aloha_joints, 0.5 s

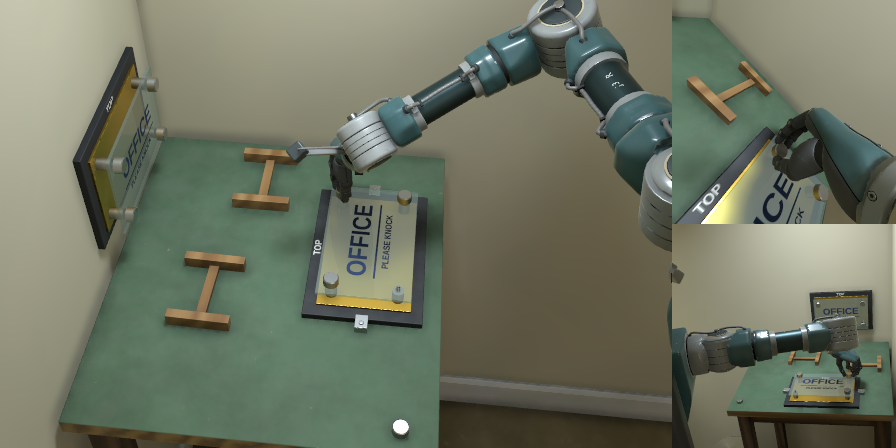R joints 79 93 -104 99 49 -76 115, 362 -598 909, 1 0 -100, -7 -100 0, 17, tips 15 30 124, 25 62 126, 6 63 125, -10 42 56, -22 42 51. Torso joints 749. Base. Camera 597 399 1919, -15 -67 -73, -98 21 1
[1.376, 1.619, -1.821, 1.732, 0.849, -1.328, 2.003, 0.18, 0.015, 0.030, 0.124, 0.025, 0.062, 0.126, 0.006, 0.063, 0.125, -0.010, 0.042, 0.056, -0.022, 0.042, 0.051, 0.749, 0.000, 0.000, 0.000]

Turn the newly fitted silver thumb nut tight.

[1.371, 1.314, -1.778, 1.193, 1.417, -1.770, 2.750, 0.02, 0.018, 0.048, 0.118, 0.023, 0.053, 0.123, 0.006, 0.055, 0.122, -0.010, 0.043, 0.056, -0.021, 0.041, 0.052, 0.751, 0.000, 0.000, 0.000]
